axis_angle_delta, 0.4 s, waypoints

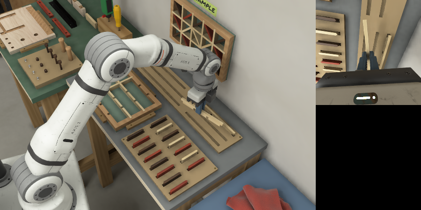R 628 151 60, 0 0 -100, 88 48 0, 7. Camera 196 -602 1049, 23 62 -75, 94 -34 0

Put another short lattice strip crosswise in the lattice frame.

position: -8.7 7.2 0.1; rotation: -0.01 -0.01 1.00 25.5; gripper: 0.0
